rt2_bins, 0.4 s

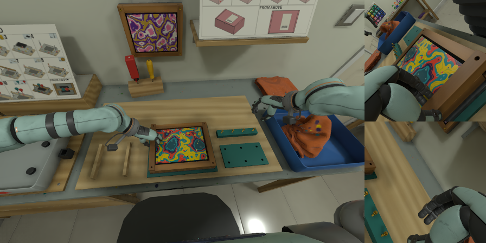R 422 -333 167, 0 0 -100, 94 34 0, 28, tips 12 19 105, 18 60 105, 3 59 106. L 376 90 69, 0 -1 -100, 1 100 -1, 17, tips 13 -24 105, 18 -53 105, 3 -53 105. Base. Camera 128 -7 572, 57 -5 -82, -8 -100 1

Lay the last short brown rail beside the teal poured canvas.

0 128 150 110 118 127 136 191 128 134 127 128 125 128 128 126 128 128 128 128 128 128 128 244 127 140 132 128 121 130 128 124 129 128 128 128
